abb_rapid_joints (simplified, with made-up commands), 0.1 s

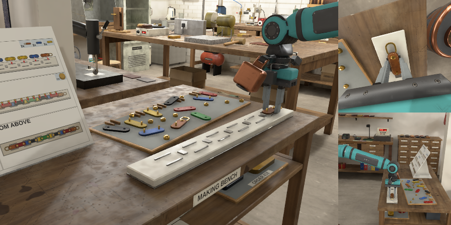R joints 28 4 100 0 76 -99, 617 -291 36, 0 0 -100, -94 33 0, 27. Camera 512 704 333, 38 -87 -32, -91 -41 2
MoveAbsJ [27.7,3.5,100.4,0.2,75.8,-98.6], v10, fine, tool0;
g_MoveTo 27.1;

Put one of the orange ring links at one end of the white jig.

MoveAbsJ [27.7,3.6,100.4,0.2,75.9,-98.6], v20, fine, tool0;
g_MoveTo 40.1;
